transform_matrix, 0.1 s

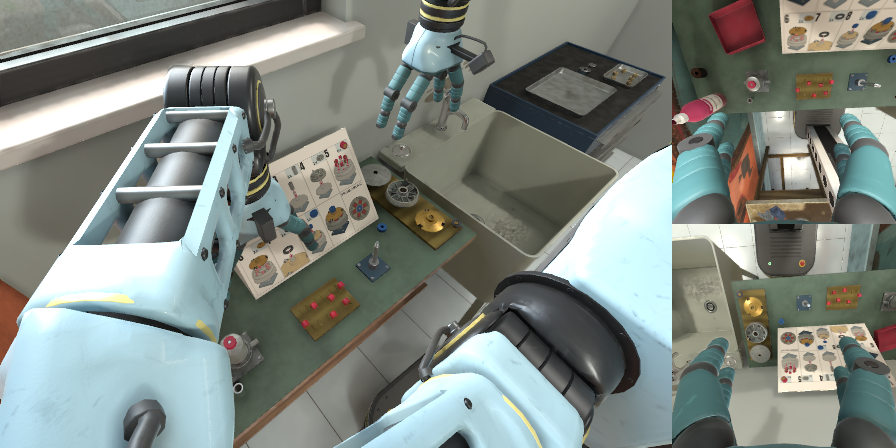R 411 -16 369, 0 0 -100, 0 100 0, 112, tips 19 -66 131, 19 66 131, -19 66 131, -19 -66 131. L 353 319 305, 0 0 -100, 0 -100 0, 112, tips 19 66 131, 19 -66 131, -19 -66 131, -19 66 131. Base. Camera 99 391 684, 50 -38 -78, -59 -80 1
right matrix: -1.000 0.000 -0.002 0.411 0.000 1.000 -0.001 -0.016 0.002 -0.001 -1.000 0.369; gripper: 0.112; thumb: 0.019 -0.066 0.131; index: 0.019 0.066 0.131; middle: -0.019 0.066 0.131; ring: -0.019 -0.066 0.131
left matrix: 1.000 0.001 -0.001 0.353 0.001 -1.000 0.001 0.319 -0.001 -0.001 -1.000 0.305; gripper: 0.112; thumb: 0.019 0.066 0.131; index: 0.019 -0.066 0.131; middle: -0.019 -0.066 0.131; ring: -0.019 0.066 0.131
base: 0.000 0.000 0.000

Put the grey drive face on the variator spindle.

right matrix: -1.000 0.000 -0.003 0.411 0.000 1.000 -0.002 -0.015 0.003 -0.002 -1.000 0.369
left matrix: 1.000 0.010 0.000 0.344 0.010 -0.999 0.031 0.342 0.000 -0.031 -1.000 0.291
